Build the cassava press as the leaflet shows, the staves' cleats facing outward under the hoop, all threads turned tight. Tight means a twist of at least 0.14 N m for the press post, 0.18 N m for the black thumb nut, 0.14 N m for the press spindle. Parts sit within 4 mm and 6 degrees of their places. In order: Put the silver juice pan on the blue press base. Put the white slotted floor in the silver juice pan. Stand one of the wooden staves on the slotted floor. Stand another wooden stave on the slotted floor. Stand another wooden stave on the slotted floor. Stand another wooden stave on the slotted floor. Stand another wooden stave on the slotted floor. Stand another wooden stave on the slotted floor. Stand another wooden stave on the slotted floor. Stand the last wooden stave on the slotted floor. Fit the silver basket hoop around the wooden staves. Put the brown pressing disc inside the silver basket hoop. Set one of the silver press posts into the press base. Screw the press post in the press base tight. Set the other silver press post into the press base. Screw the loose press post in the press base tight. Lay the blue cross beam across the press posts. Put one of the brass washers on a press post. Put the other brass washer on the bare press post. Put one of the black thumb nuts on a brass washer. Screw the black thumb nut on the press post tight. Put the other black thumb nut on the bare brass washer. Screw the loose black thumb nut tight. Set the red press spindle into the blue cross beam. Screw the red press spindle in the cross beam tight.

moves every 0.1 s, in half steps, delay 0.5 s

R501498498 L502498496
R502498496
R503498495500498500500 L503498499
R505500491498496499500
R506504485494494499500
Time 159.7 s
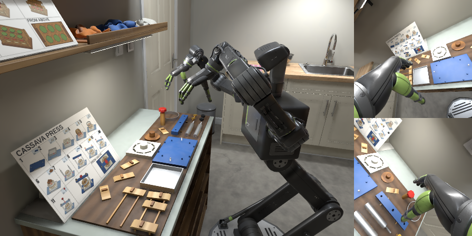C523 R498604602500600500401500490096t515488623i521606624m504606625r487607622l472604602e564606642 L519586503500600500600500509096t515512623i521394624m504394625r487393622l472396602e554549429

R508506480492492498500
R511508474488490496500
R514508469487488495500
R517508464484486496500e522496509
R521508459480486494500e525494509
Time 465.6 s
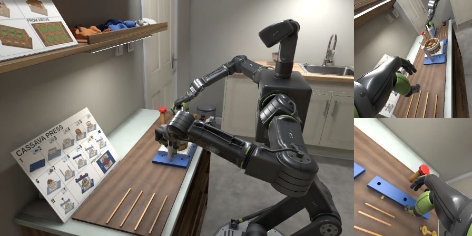C523 R503651609501600501403501524052t515513624i524580625m506580625r490540566l479539560e592575635 L495612448491597524534526410035t515478624i524428625m506428625r490460566l479461560e568584376

R503524499t500506500i500495500m500495500
R502514501
R502506501m500495500
Rt500504500i500496500m500495500
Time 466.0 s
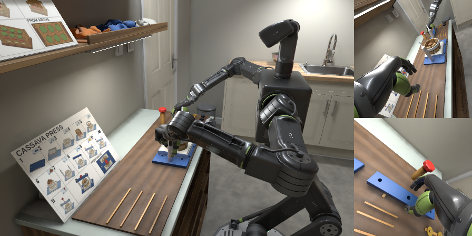C523 R504659609500600501403500524052t515513624i524580625m506580625r490540566l479539560e591578635 L495612448491597524534526410035t515478624i524428625m506428625r490460566l479461560e568584376

Rt500503500i500496500m500496500
Rt500503500i500496500m500496500
Rt500498500i500496500m500501500
Rt501506499i499498500m500497499l500500499
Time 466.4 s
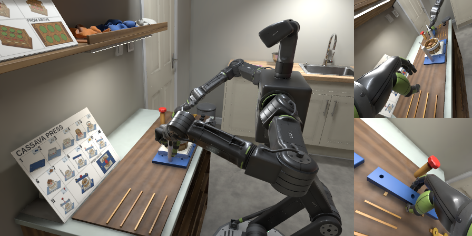C523 R504664609500600501403500525043t515518624i524576625m506576625r490540566l479539560e589581635 L495612448491597524534526410035t515478624i524428625m506428625r490460566l479461560e568584376

Rt502520495i499492498m500491497r500500497l500500498
Rt503532490i498486496m499485495l501500497
Rt503534489i498484496m499484495r500500497
Rt503534489i498483496m499483494r500500497l501501497
Rr500500497
R502496501r500500497l500500498
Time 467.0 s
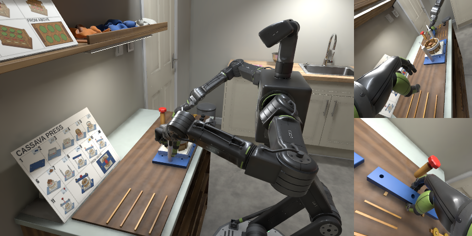C523 R504664609500600501403500525038t515519624i524572625m506573625r490540566l479539560e589581635 L495612448491597524534526410035t515478624i524428625m506428625r490460566l479461560e568584376

R502482501i499483495r500500497l500500498
R503460499
R499430493r500501497l500501498e508470502
R499406486e512460502
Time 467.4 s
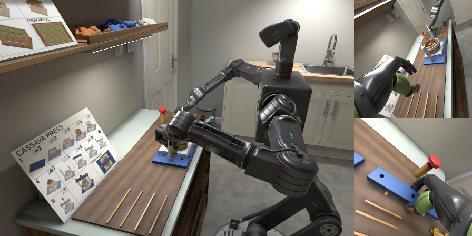C523 R504664609500600501403500525034t515522624i523571625m506571625r490540563l479539556e589581635 L495612448491597524534526410035t515478624i524428625m506428625r490460566l479461560e568584376

R498392478e509458500 Le500500500
R503394472t503534488r500501499l500501499e507466499
R500386470e504460497
R501394471e500464496
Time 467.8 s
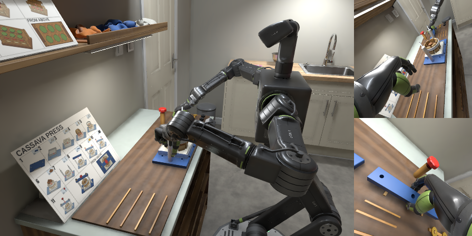C523 R504661609500600501403500525034t515522624i524571625m506571625r490540559l479540554e590580635 L494612448491597524534526410035t515478624i524428625m506428625r490460566l479461560e568584376

R499392468r499501499l500501499e495462493
R498394461e488458489
R498402452e481458485
R499412438e470458480
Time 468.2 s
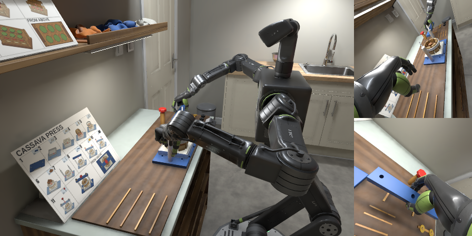C523 R503638605500600501403500525034t515522624i524571625m506571625r490541557l478541552e593570635 L495612448491597524534526410035t515478624i524428625m506428625r490460566l479461560e569583376

R498438422e458458473
R497466408e445462467
R495486398e436468459
R494494395e432470453
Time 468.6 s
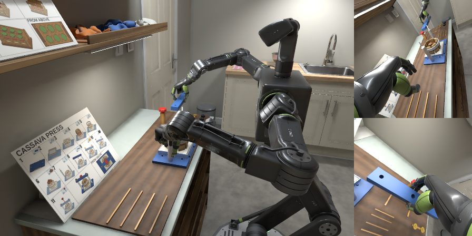C523 R503617597500600501403500525034t514522624i524571625m506571625r490542556l478542551e591562633 L495612448491597524534526410035t515478624i524428625m506428625r490460566l479461560e569583376

R494496395498500499500e431472446
R497494394e432472440
R498498397e433478433
R497500394e433482426
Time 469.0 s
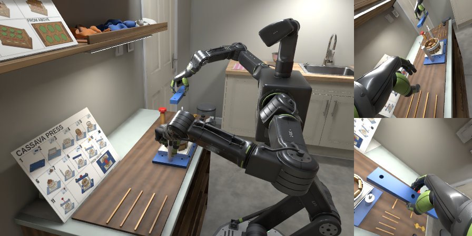C523 R502607583500600501403500525034t514522624i524571625m506571625r490542556l478542551e584556628 L495612448491597524534526410035t515478624i524428625m506428625r490460566l479461560e568583376

R495496398e439482423
R496490405e448482423
R500496436e465492446
R501506471e482502475
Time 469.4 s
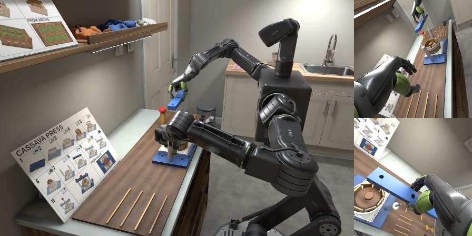C523 R500607560500600501403500525034t514522624i524571625m506571625r490542556l478542551e569550617 L495612448491597524534526410035t515478624i524428625m506428625r490460566l479461560e569583376

R503508495e491506491
R503506504e496504495
R503502504
hold
